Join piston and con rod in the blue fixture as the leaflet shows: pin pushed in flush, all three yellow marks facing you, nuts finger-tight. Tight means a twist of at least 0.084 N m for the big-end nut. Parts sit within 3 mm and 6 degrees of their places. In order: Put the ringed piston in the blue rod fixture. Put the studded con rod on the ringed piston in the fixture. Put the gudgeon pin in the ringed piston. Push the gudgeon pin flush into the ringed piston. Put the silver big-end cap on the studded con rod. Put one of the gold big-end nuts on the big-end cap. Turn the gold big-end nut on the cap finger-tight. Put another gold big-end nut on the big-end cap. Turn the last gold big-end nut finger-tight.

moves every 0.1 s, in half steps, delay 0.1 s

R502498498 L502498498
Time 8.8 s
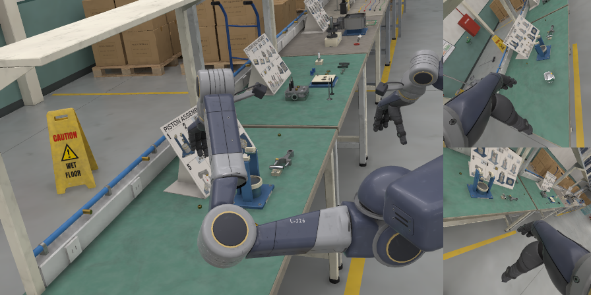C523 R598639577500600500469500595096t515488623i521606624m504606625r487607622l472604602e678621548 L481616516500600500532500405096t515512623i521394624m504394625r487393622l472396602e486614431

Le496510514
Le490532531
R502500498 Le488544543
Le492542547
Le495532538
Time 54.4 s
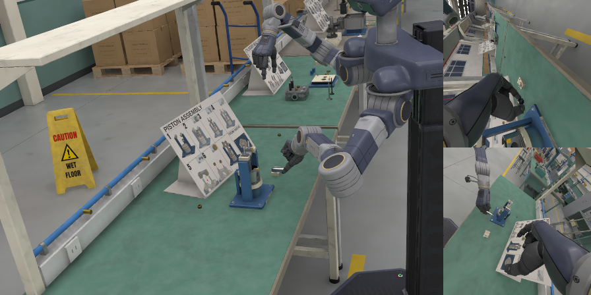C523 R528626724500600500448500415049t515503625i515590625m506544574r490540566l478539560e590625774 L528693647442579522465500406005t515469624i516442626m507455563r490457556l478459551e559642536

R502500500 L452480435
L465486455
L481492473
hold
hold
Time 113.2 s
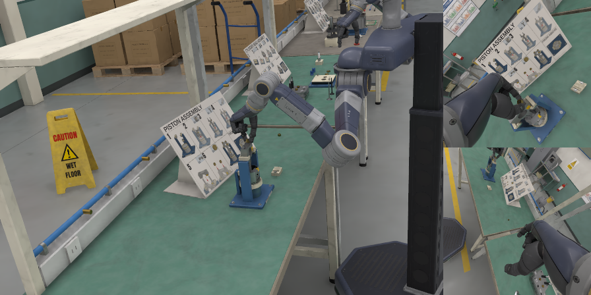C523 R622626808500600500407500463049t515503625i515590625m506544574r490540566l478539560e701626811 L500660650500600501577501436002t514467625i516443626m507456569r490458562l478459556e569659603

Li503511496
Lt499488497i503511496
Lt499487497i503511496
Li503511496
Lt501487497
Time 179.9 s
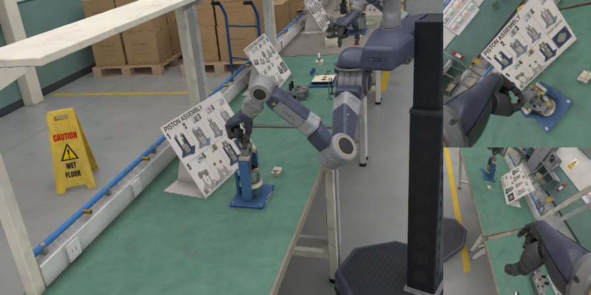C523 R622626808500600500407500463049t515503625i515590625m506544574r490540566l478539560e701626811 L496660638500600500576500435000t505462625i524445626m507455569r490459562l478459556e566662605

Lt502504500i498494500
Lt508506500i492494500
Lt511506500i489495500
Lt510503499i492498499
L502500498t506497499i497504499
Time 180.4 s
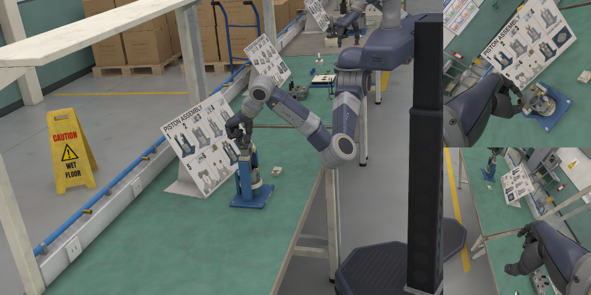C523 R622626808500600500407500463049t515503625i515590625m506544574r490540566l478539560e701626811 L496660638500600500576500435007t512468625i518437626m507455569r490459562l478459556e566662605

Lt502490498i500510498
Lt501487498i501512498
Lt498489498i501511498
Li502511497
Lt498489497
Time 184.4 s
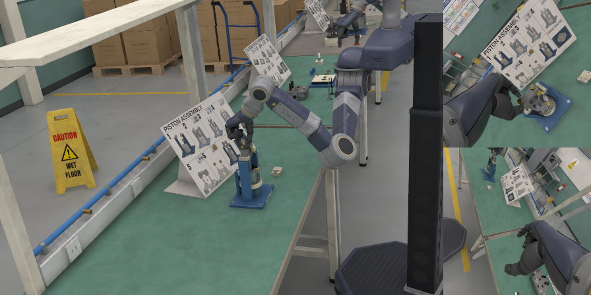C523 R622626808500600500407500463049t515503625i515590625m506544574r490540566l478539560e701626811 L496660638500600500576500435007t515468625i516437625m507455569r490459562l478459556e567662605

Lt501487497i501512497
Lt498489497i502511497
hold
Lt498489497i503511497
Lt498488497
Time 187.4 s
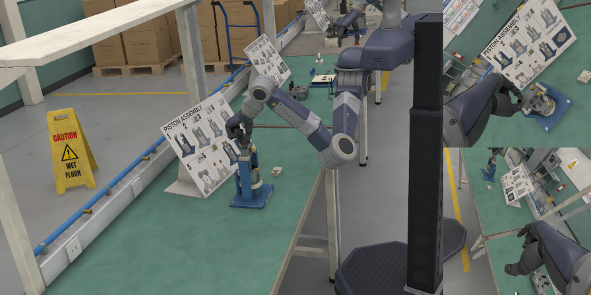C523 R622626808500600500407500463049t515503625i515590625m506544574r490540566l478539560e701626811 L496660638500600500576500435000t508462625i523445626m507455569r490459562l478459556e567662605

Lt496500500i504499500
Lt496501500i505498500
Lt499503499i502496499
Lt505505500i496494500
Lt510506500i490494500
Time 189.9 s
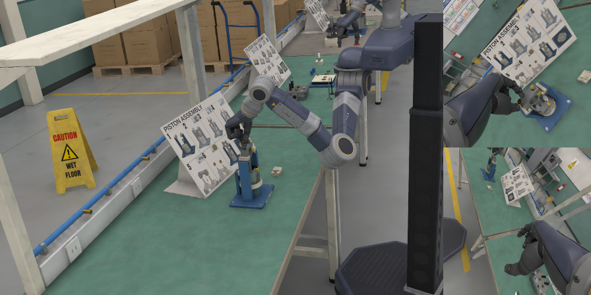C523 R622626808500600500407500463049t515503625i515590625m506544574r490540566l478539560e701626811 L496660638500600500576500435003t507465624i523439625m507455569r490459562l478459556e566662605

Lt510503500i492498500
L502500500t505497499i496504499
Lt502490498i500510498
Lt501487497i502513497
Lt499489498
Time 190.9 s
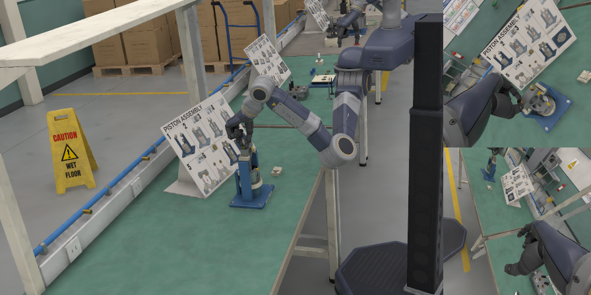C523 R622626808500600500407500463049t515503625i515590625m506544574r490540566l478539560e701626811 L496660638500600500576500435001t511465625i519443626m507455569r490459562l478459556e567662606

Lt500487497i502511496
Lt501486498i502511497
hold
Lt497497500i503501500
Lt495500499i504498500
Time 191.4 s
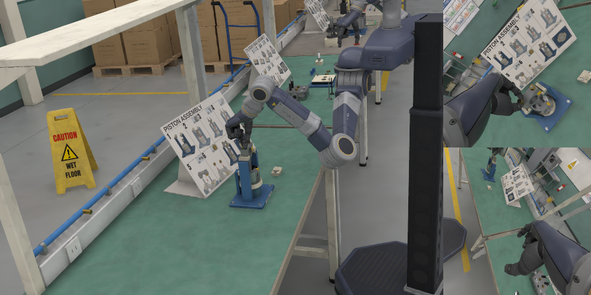C523 R622626808500600500407500463049t515503625i515590625m506544574r490540566l478539560e701626811 L496660638500600500576500435000t506462625i524445626m507455569r490459562l478459556e567662605

Lt496501499i504497500
Lt500503500i500495500
Lt506506500i495494500
Lt511506500i490494500
Lt511505500i490496500
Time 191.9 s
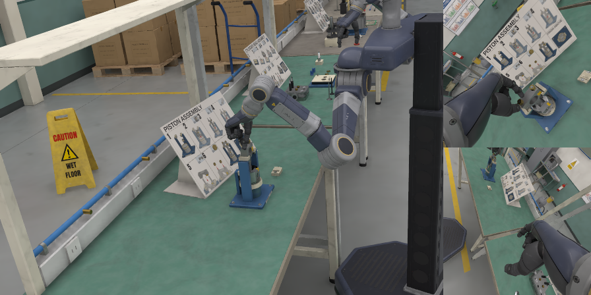C523 R622626808500600500407500463049t515503625i515590625m506544574r490540566l478539560e701626811 L496660638500600500576500435005t509467625i521438626m507455569r490459562l478459556e567662606

Lt507499499i494502499
Lt503492498i499508498
Lt501488498i501512498
Lt499488498i502511498
Lt498489497
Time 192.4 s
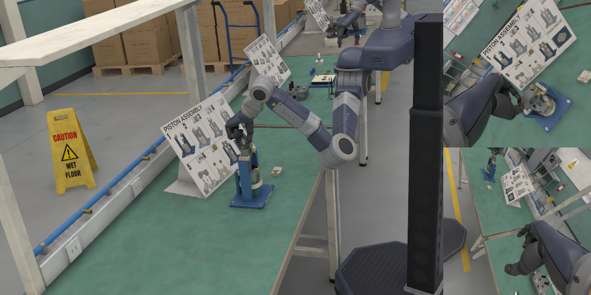C523 R622626808500600500407500463049t515503625i515590625m506544574r490540566l478539560e701626811 L496660638500600500576500435002t516465624i516441625m507455569r490459562l478459556e567662605

Li502510497
Lt498489497i502511497
Lt499488497i503511496
Lt499487497
Li503511496
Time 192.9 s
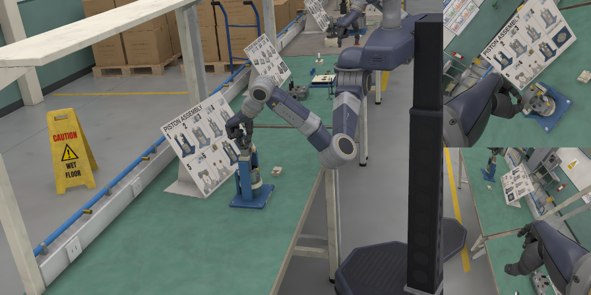C523 R622626808500600500407500463049t515503625i515590625m506544574r490540566l478539560e701626811 L496660638500600500576500435001t511465625i519443626m507455569r490459562l478459556e567662606

Lt500486497i502511497
hold
Lt497496500i503502500
Lt496499500i504499500
Lt496500500i505498500
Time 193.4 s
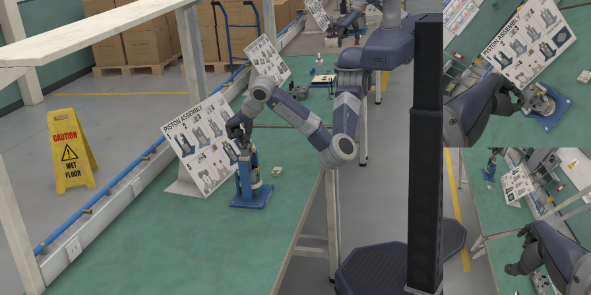C523 R622626808500600500407500463049t515503625i515590625m506544574r490540566l478539560e701626811 L496660638500600500576500435000t505462625i525445626m507455569r490459562l478459556e567662605

Lt498502500i502496500
Lt504505500i497494500
Lt509506500i491494500
Lt512505500i489495500
Lt509501499i493499499
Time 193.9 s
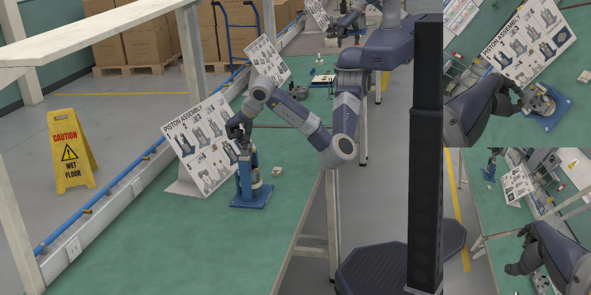C523 R622626808500600500407500463049t515503625i515590625m506544574r490540566l478539560e701626811 L496660638500600500576500435007t511468625i519437626m507455569r490459562l478459556e567662606

Lt505495499i498505499
Lt502490498i501511498
Lt500488497i501512498
Lt498489497i501511497
hold
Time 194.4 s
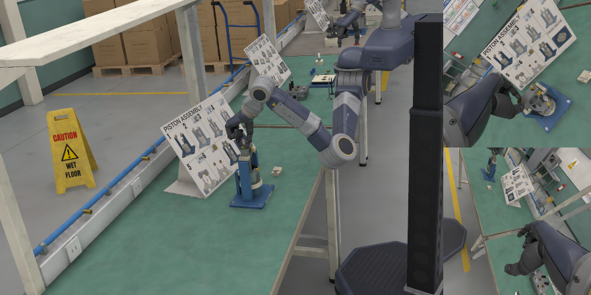C523 R622626808500600500407500463049t515503625i515590625m506544574r490540566l478539560e701626811 L496660638500600500576500435002t516465625i516441626m507455569r490459562l478459556e567662606

Lt498489497i503510497
Lt498488497i503510497
Lt498487497i503511497
Lt499487497i503511496
Lt500487497
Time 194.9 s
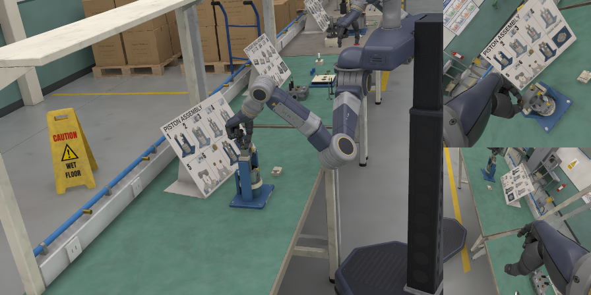C523 R622626808500600500407500463049t515503625i515590625m506544574r490540566l478539560e701626811 L496660638500600500576500435000t510464625i520443626m507455569r490459562l478459556e567662606

Lt501486498i501511497
Li500510497
Lt497498499i503500500
Lt496500499i505498500
Lt497502499i504497500
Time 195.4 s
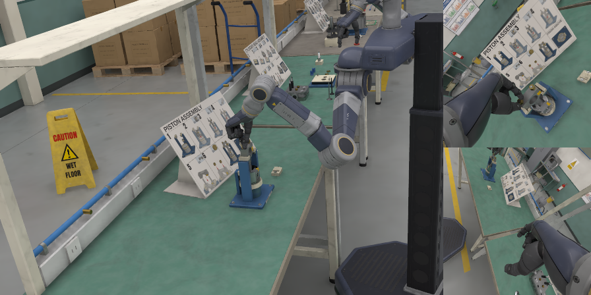C523 R622626808500600500407500463049t515503625i515590625m506544574r490540566l478539560e701626811 L496660638500600500576500435000t505462625i524445625m507455569r490459562l478459556e567662605

Lt501504500i500495500
Lt507506500i494494500
Lt511506500i489494500
Lt510503500i490497500
L502500498t506498499i495503499
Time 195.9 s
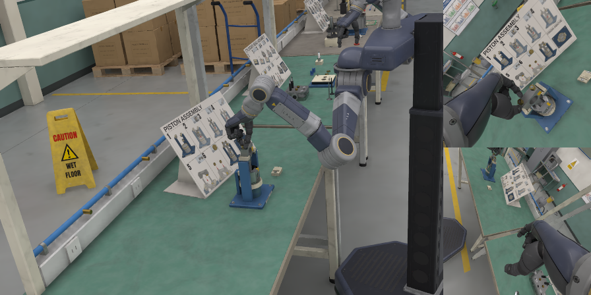C523 R622626808500600500407500463049t515503625i515590625m506544574r490540566l478539560e701626811 L496660638500600500576500435007t512468624i519437625m507455569r490459562l478459556e567662606

Lt503491498i500509498
Lt501487498i501512498
Lt499489498i502511498
hold
Lt498489497
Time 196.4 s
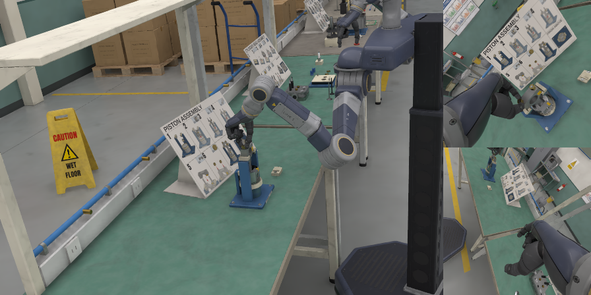C523 R622626808500600500407500463049t515503625i515590625m506544574r490540566l478539560e701626811 L496660638500600500576500435001t514465625i516441626m507455569r490459562l478459556e567662606

Lt498489497i502511496
Lt498488497i503511496
Lt499487497i504511496
Li503511497
Lt501486498
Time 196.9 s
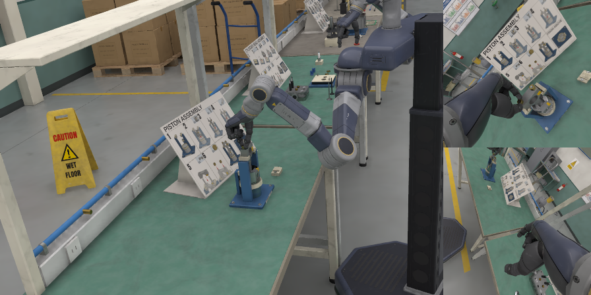C523 R622626808500600500407500463049t515503625i515590625m506544574r490540566l478539560e701626811 L496660638500600500576500435000t509463625i522444625m507455569r490459562l478459556e567662606

Li500511497
Lt497497500i502501500
Lt496500499i504499499
Lt496501499i505497499
Lt499503500i501496500
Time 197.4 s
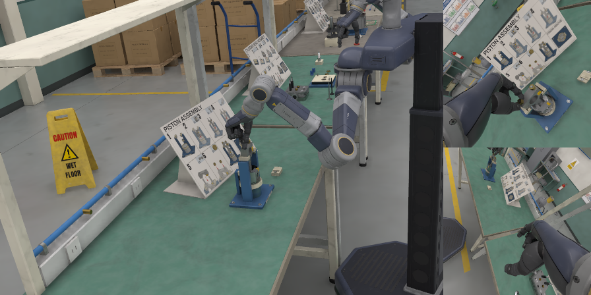C523 R622626808500600500407500463049t515503625i515590625m506544574r490540566l478539560e701626811 L496661638500600500576500435000t503462625i526444625m507455569r490459562l478459556e567662606

Lt505506500i496494501
Lt510506500i491494500
Lt512505500i490496500
Lt508500499i493500499
Lt504494499i498507499
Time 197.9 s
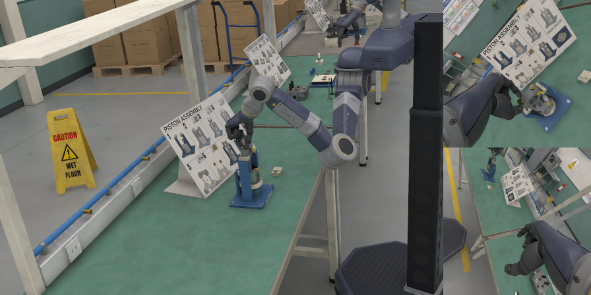C523 R622626808500600500407500463049t515503625i515590625m506544574r490540566l478539560e701626811 L496660638500600500576500435008t514469625i517437625m507455569r490459562l478459556e567662606

Lt501489498i501512498
Lt501488498i502512498
Lt498489497
hold
Lt497489497i502511496
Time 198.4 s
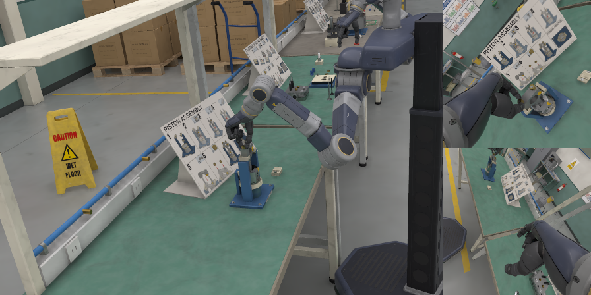C523 R622626808500600500407500463049t515503625i515590625m506544574r490540566l478539560e701626811 L496660638500600500576500435001t515465625i516441626m507455569r490459562l478459556e567662606

Lt498488497i503511496
Li503511496
Lt499487497i503511497
Lt500486497i502511497
hold
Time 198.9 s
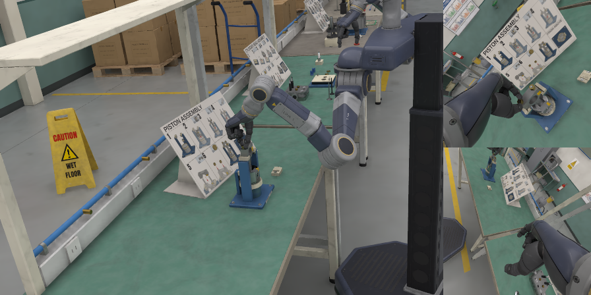C523 R622626808500600500407500463049t515503625i515590625m506544574r490540566l478539560e701626811 L496660638500600500576500435000t509463625i522444626m507455569r490459562l478459556e567662606

Li500511497
Lt496499500i503500500
Lt495501500i505498500
Lt497502500i503496500
Lt502505500i498494500
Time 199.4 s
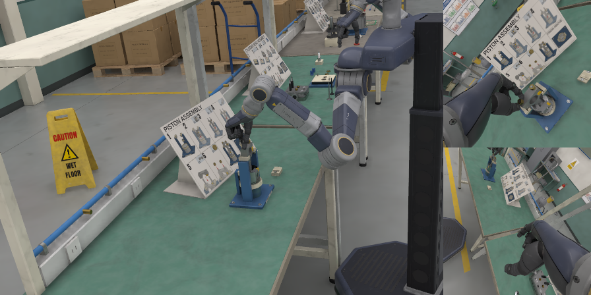C523 R622626808500600500407500463049t515503625i515590625m506544574r490540566l478539560e701626811 L496660638500600500576500435000t503462625i527444626m507455569r490459562l478459556e567662606

Lt508506500i492493500
Lt511506500i489495500
Lt510502500i492498500
Lt506496499i497504499
Lt502490498i500510498
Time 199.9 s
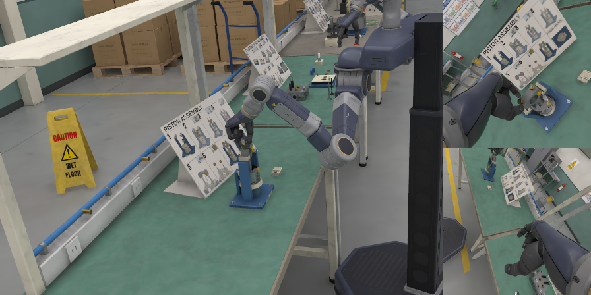C523 R622626808500600500407500463049t515503625i515590625m506544574r490540566l478539560e701626811 L496660638500600500576500435007t515468625i516437626m507455569r490459562l478459556e567662606

Lt501487497i502513497
Lt498489497
Li502510497
Lt498489497i502511497
Lt498489497
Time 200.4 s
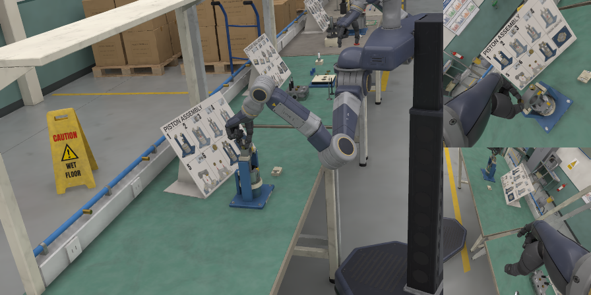C523 R622626808500600500407500463049t515503625i515590625m506544574r490540566l478539560e701626811 L496660638500600500576500435001t514465624i517442626m507455569r490459562l478459556e567662606

Lt499488497i503511496
Lt499487497i503511496
Lt500486497i503511496
Lt501486498
Li500511497
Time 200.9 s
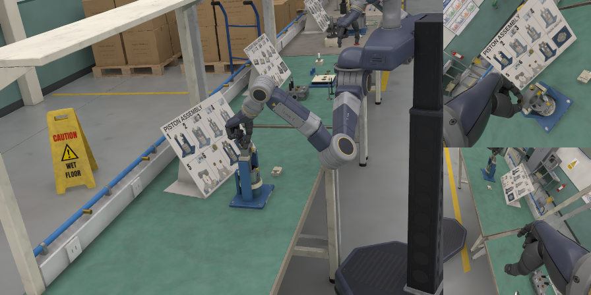C523 R622626808500600500407500463049t515503625i515590625m506544574r490540566l478539560e701626811 L496660638500600500576500435000t508463625i522444625m507455569r490459562l478459556e567662606

Lt497498499i502501500
Lt495500499i504499500
Lt495501500i504498500
Lt500503500i501496500
Lt506506500i495494500
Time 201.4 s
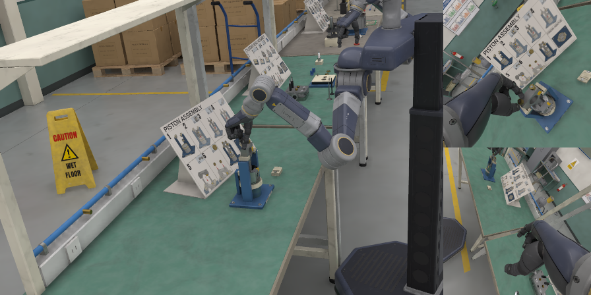C523 R622626808500600500407500463049t515503625i515590625m506544574r490540566l478539560e701626811 L495661638500600500576500435000t502463625i527443626m507455569r490459562l478459556e567662606

Lt511506500i490494500
Lt511505500i490496500
Lt507499499i494501499
Lt503492498i499508498
Lt501488498i501512498
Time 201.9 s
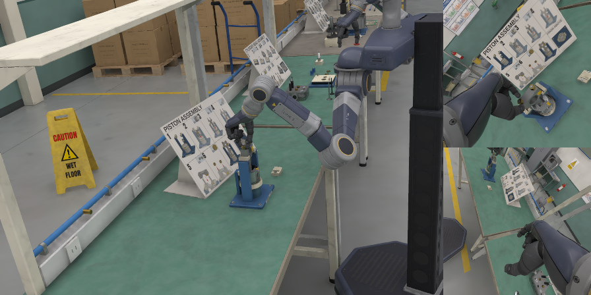C523 R622626808500600500407500463049t515503625i515590625m506544574r490540566l478539560e701626811 L496660638500600500576500435006t515467624i516438625m507455569r490459562l478459556e567662606

Lt499489498i502512498
Lt498489497
hold
Lt498489497i502511496
Lt499488497i503511496
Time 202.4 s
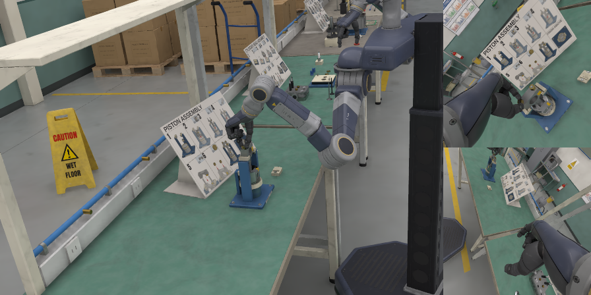C523 R622626808500600500407500463049t515503625i515590625m506544574r490540566l478539560e701626811 L496660638500600500576500435001t513465625i517442626m507455569r490459562l478459556e567662606

Lt499487497i504511496
hold
Lt501486497i502511497
hold
Lt497497500i502502500
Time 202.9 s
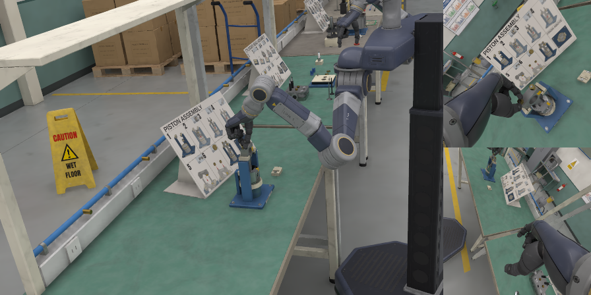C523 R622626808500600500407500463049t515503625i515590625m506544574r490540566l478539560e701626811 L496660638500600500576500435000t508462625i523444626m507455569r490459562l478459556e567662605

Lt496499500i503499500
Lt495501500i504498500
Lt498502500i502496500
Lt503505500i497494500
Lt510506500i492494500
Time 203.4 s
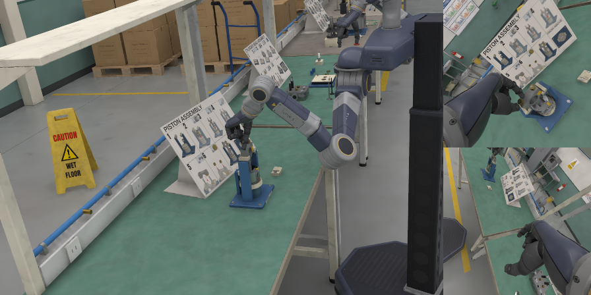C523 R622626808500600500407500463049t515503625i515590625m506544574r490540566l478539560e701626811 L495661638500600500576500435001t504464625i526441626m507455569r490459562l478459556e567662606

Lt512505500i489495500
Lt509502499i493499499
Lt504495499i497505499
Lt502490498i501511498
Lt501488498i501513498
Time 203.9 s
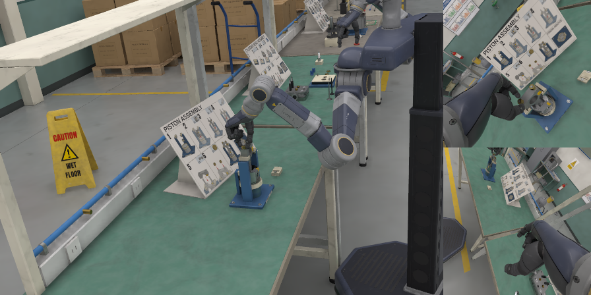C523 R622626808500600500407500463049t515503625i515590625m506544574r490540566l478539560e701626811 L496660638500600500576500435003t516466624i516440625m507455569r490459562l478459556e567662606

Lt498489497
Li502511497
Lt498489497
Lt498488497i503511496
Li504511496
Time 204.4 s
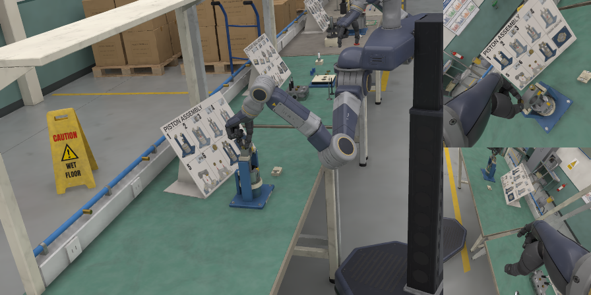C523 R622626808500600500407500463049t515503625i515590625m506544574r490540566l478539560e701626811 L496660638500600500576500435001t513465625i517442626m507455569r490459562l478459556e567662606

Lt499487497
Lt500486497
Li501511497
hold
Lt497498500i504501500
